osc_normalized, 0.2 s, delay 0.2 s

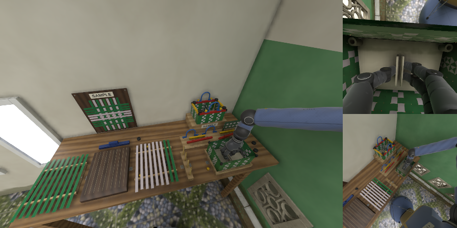R 599 -401 55, -1 0 -100, -25 97 0, 12, tips 0 -19 176, 15 16 178, -15 16 178. Base. Camera 141 -6 825, 76 3 -65, 4 -100 -1

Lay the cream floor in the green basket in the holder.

[0.000, 0.000, 0.000, 0.000, 0.000, 0.000, 0.83, 0.000, -0.127, 0.050, 0.000, 0.100, 0.038, 0.000, 0.100, 0.038, 0.000, 0.000, 0.000]
